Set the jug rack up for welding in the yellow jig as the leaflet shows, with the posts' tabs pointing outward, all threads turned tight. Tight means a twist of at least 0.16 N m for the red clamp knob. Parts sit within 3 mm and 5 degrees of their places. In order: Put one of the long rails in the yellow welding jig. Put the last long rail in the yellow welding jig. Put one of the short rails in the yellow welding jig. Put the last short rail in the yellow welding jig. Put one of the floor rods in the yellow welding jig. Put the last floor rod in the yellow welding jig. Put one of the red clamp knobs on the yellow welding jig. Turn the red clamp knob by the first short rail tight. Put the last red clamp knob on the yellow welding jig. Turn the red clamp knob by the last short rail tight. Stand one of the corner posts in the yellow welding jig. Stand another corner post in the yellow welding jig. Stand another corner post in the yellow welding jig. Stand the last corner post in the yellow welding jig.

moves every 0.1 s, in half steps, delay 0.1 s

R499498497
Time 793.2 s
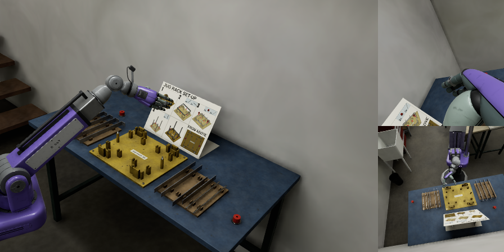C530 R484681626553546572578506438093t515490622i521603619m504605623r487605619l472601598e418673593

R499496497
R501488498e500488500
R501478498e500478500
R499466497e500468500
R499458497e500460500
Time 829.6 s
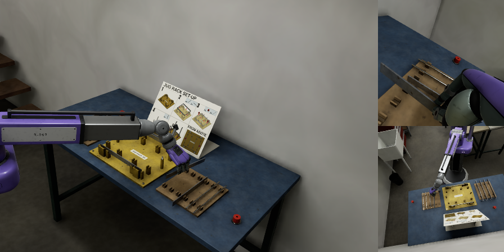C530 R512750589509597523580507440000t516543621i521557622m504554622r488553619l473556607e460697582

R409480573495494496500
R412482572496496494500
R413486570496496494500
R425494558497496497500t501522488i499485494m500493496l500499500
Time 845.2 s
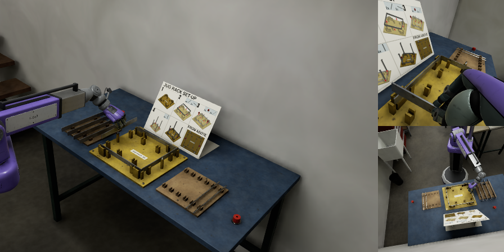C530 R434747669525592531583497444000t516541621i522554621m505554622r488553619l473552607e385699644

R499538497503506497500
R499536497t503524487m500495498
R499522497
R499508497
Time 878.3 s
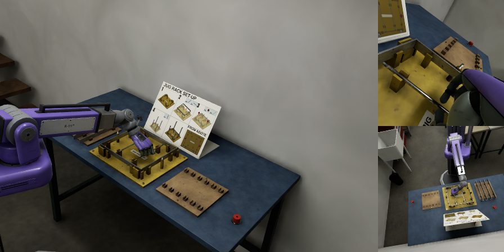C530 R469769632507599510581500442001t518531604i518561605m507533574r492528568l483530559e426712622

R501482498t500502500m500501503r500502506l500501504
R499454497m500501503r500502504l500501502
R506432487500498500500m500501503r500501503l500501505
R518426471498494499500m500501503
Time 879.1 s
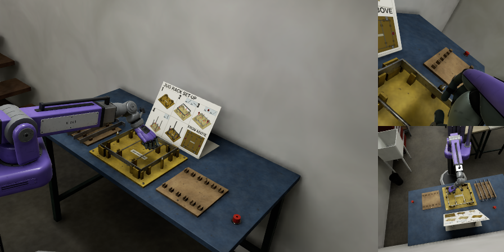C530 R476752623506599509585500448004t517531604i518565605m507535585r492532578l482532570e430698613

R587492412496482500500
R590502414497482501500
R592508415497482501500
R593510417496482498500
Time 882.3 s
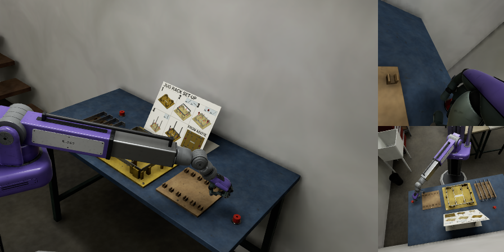C530 R556759551500600500600500501011t518528608i517570611m506538593r491532580l482532571e503705546

Rt498469511i503526505m498560525r497564538l490552531
Rt496477503i504517499m500541510r498565519l491561515
Ri503508499m501524500r500543502l495543501
Rm500511499r500518497l499523493
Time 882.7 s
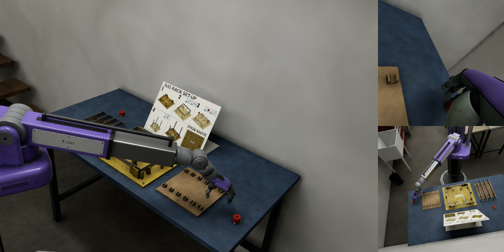C530 R556759551500600500600500501090t516493622i520601620m504596624r487595622l472587605e503705546

Rt500498500r500506498l500509495
R508498493t499505500i500497501m500494500r500498499l501498501
R523500480t499508500i500494502m500488500r500493499l501494503
R541504464t499511500i500491503r500490500
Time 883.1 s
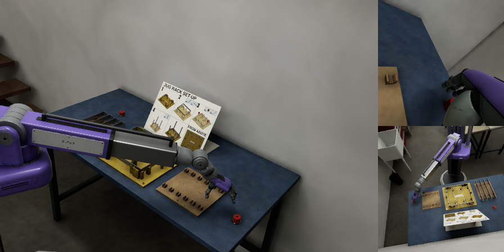C530 R557759550500600500600500501093t515493622i521602619m504601623r487603620l472598600e504705545

R558506450t500511500i500490503m500491500r500489500l500496502
R565508444t500511500i500489502m500491500r500489500l500495502
R563510445t500511500i500489501m500489500r500489500l500494502
R549512456t500509500i500489501m500489500r500489500l500492503
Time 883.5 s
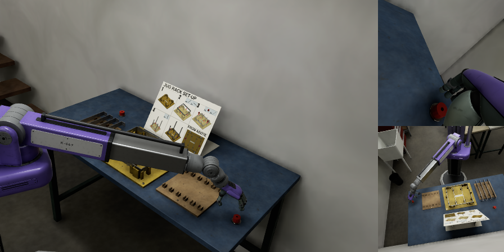C530 R569761541500600500600500501068t515506622i521590623m504588623r487589620l472591604e515706538

R534514469t500507500i500493500m500495500r500495500l500493502
R518512484t500505500i500494500m500496500r500495500l500494502
Rt500504500r500497500l500498501
R499500497t500498500m500497500r500497500l500497501
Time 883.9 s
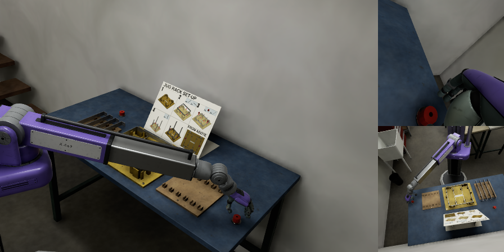C530 R575764535500600500600500501050t515515622i521580623m504580623r487581620l472583606e523709532

Rt500496500m500499500r500499500l500501500
Rt500499500r500499500l500498500
Ri500499500
Rt501509499i500495500m500498499
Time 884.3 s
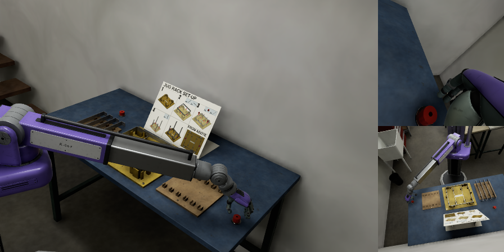C530 R575764535500600500600500501050t515513622i521579623m504578623r488579620l472581606e523709532

Rt500501500i500499500m500500499l500503499
Rt500502500l501500500
Ri500502500m500501500l501498501
hold
hold
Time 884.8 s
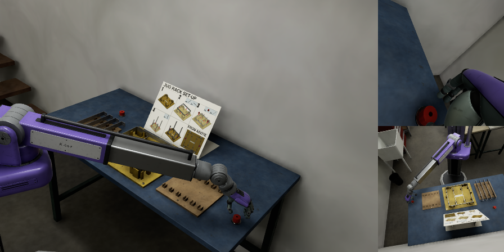C530 R575764535500600500600500501046t515517622i521577623m504578622r488579620l473581606e523709532

R497516501l500501500
R497534501t500502500i500498500m500499500r500498500l500499500
R497544501t500505500i500495500m500496500r500495500l500496501
R498540499r500495500
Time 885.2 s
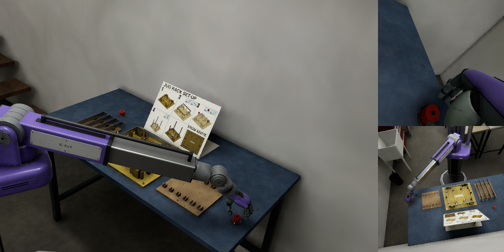C530 R575767535500600500600500501045t515517622i521577623m504578622r488578620l473579607e523712532

R498524499t500505500i500495500m500496500r500495500
Rt500504500i500496500m500496500r500494500l500496500
Rt500504500i500496500m500496500r500494500l500495500
Rt500504500i500495500m500496500r500494500l500495500
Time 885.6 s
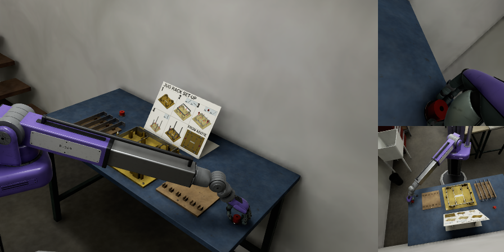C530 R575773535500600500600500501034t515523622i521571623m504573622r488572620l473574608e523717532

Rt499504500i500495500m500496500r500494500l500494500
Rt499505500i500495500m500496501r500494500l500494500
Rt500500499i500501500m500496501r500494500l500495500
Rm500496500r500494500l500495500
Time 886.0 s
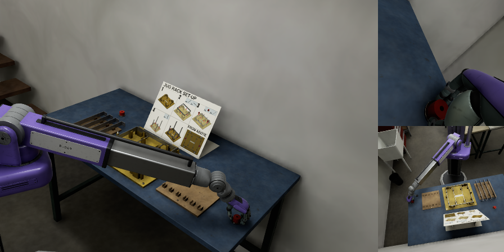C530 R575773535500600500600500501027t515525623i521568623m504568623r488564620l473567608e523717532

Rt501505498i500495499m500499499r500498500
Rt501512498i500491499m500499499
Rt500513497
Rm500498499
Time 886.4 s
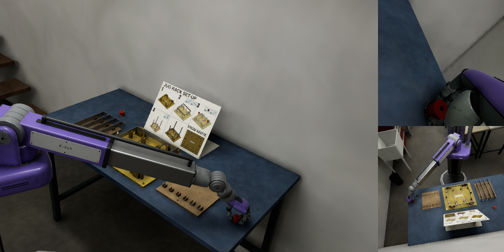C530 R575773535500600500600500501026t515526622i521567623m504567623r488560620l472562608e523717532

Rt501513497i500491498m500497499
Rm500496499
Rt502514496i499491498
Ri499490498
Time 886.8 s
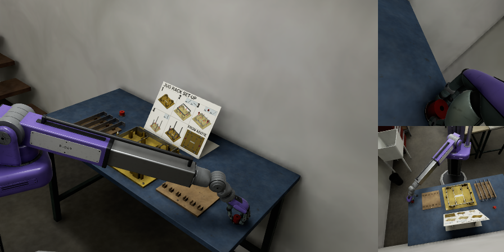C530 R575773535500600500600500501025t514527622i522567623m504567623r488560620l472562608e523717532

R498484499t502514496
R500458500
R494438504499496502500t502514496i499489498
R485436513499484502500t502515496
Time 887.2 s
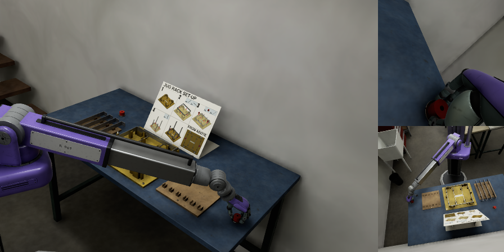C530 R575770535500600500600500501025t514527622i521567623m504567623r488560620l472562608e523715532

R474448523499472502500t502516495i499488497m501495498
R465466532500464500500t502517494i500487497
R458480538502460501500
R454488543502460501500
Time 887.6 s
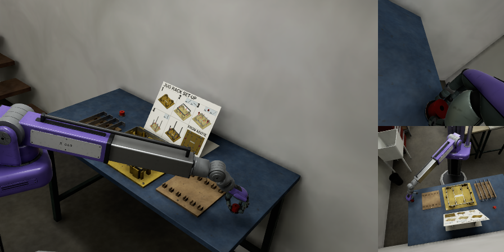C530 R571760539499600499599501517024t515527622i521567623m504567623r488560620l472562608e520706532

R454490543500458500500t502517495
R454490543500458500500
R454488543499458502500
R454488543499458502500
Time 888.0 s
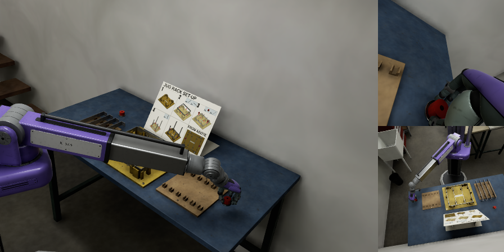C530 R562758548500600499590501544024t515527622i522567623m505567623r488560620l472562608e514704533

R457488542501458503500
R457488542501458503500
R456488539501458503500
R456488539502458501500
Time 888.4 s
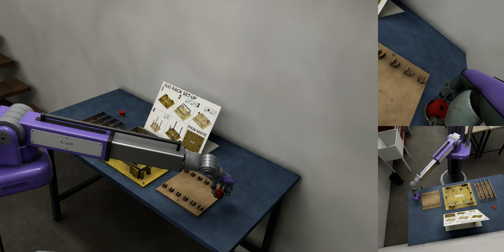C530 R554756556499600498574502568024t515527622i522567623m505567623r488560620l472562608e511702536

R456488539502458501500
R455488541501458503500
R455490541499460502500
R456490539500460500500
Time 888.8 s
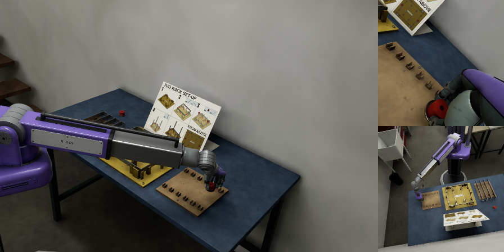C530 R545754564499600498551502586024t515527622i522567623m505567623r488560620l472562608e509700539

R456490539502458501500
R455490541502458501500
R455490541501458503500
R455490541501458503500
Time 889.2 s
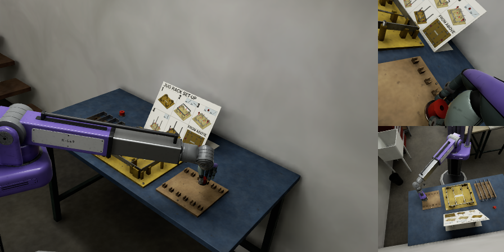C530 R536753572500600498525502597024t515527622i522567623m505567623r488560620l472562608e508699544

R457490540502458501500t503517495
R455490541500458500500
R455490541500458500500
R456490539502460501500
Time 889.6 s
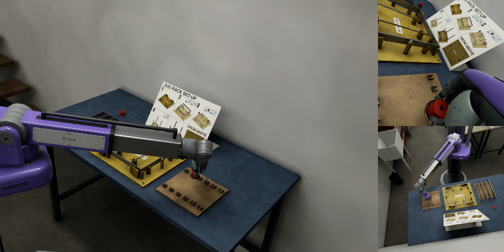C530 R528751581500600498496502600024t515527622i522567623m505567623r488560620l472562608e508697552

R457490540501460503500
R456490537501460503500
R456488539502458501500
R456488539502458501500
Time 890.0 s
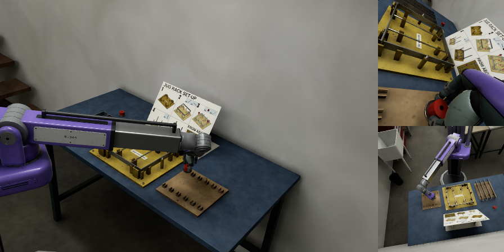C530 R519750589500600498468501595024t515527622i522567623m505567623r488560620l472562608e507696561

R456490539500458500500
R456492537499458502500
R456490539502458501500
R456490539502460501500
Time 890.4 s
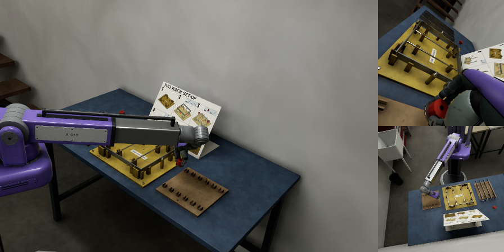C530 R510748597500600499442501581024t515527622i522567623m505567623r488560620l472562608e505695571

R456490539502460501500
R457490540501458503500
R457488540499458502500
R456488539500458500500
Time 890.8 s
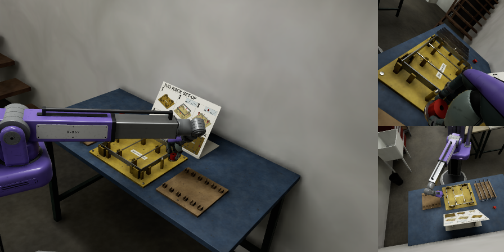C530 R502746605500600500422500562024t515527622i522567623m505567623r488560620l472562608e502694583

R456492537502460501500
R460498534502462501500
R467508529502466501500
R477518520502474501500
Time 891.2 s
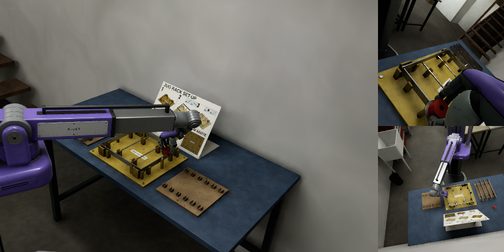C530 R494745612500600500407500538024t515527622i522567623m505567623r488560620l472562608e498693596

R487522509499484502500
R494514504
R498502499500498500500
hold
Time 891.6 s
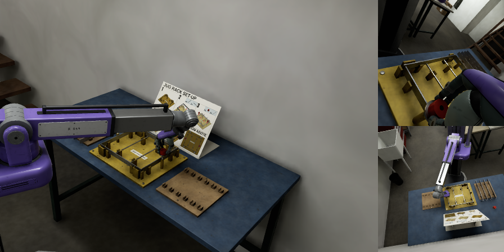C530 R490749615499600500403499525024t515527622i522567623m505567623r488560620l472562608e496696602

hold
R499498497
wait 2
R500498496
hold
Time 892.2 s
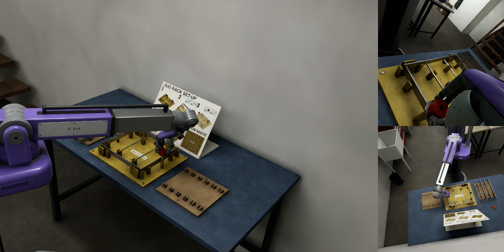C530 R491749615499600500403499525024t515527622i522567623m505567623r488560620l472562608e496696602

hold
hold
R498500499
R496502498
R496506498
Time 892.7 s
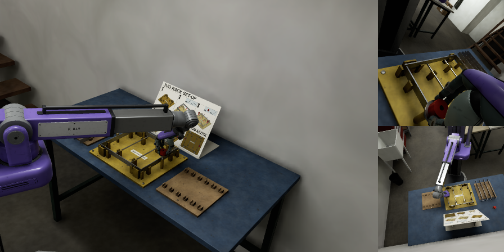C530 R491749615499600500403499525024t515527622i522567623m505567623r488560620l472562608e496696601

R496508498
R496508498
R496508498499500497500
R496508498
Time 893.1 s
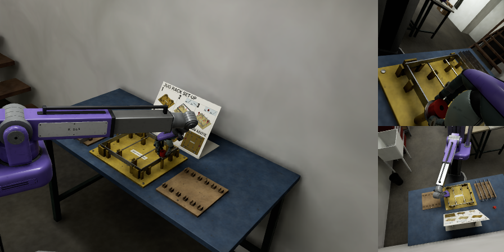C530 R490751615499600500403499525024t515527622i522567623m505567623r488560620l472562608e495698601

R496510498
R498508499
R499508497t502516495i498486497
R499508497
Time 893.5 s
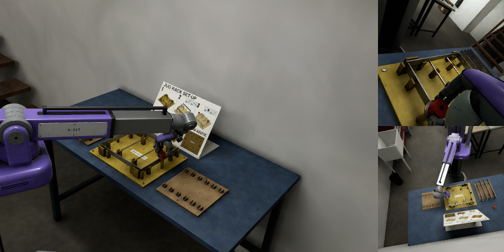C530 R490754615500600500403500525024t515527622i522567623m505566623r488560620l472562608e495700602

R499508497
R498508499
R498508499
R498508499
